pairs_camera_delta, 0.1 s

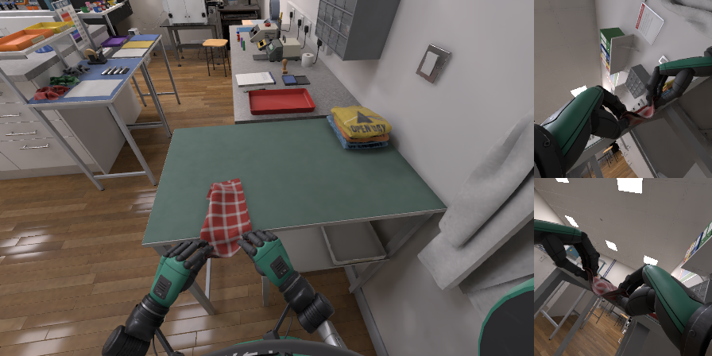R -59 170 554, -63 -19 76, -29 -85 -45, 0, tips 16 43 123, 22 55 125, 4 54 124, -13 49 122, -28 51 109. L -148 184 534, 46 -29 84, -21 88 42, 0, tips 15 -42 122, 20 -57 124, 4 -57 124, -13 -53 122, -28 -55 109. Base. Head -8 45. Camera 1423, 0 -69 -72

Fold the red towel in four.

R: position x=+2 y=-9 z=-7 rotation rx=-1.8 ry=-0.6 rz=-3.4 thumb thumb_x=+3 thumb_y=+23 thumb_z=-11 index index_x=-3 index_y=-15 index_z=-6 middle middle_x=+1 middle_y=-5 middle_z=-2 ring ring_x=+0 ring_y=+0 ring_z=+0 little little_x=+0 little_y=+0 little_z=+0 | L: position x=-3 y=-10 z=-7 rotation rx=-2.3 ry=+0.6 rz=+2.7 thumb thumb_x=+3 thumb_y=-21 thumb_z=-10 index index_x=+0 index_y=+13 index_z=-5 middle middle_x=+0 middle_y=+7 middle_z=-3 ring ring_x=+0 ring_y=+0 ring_z=+0 little little_x=+0 little_y=-1 little_z=+0 | base forward=+0 left=+0 turn_left=+0.0
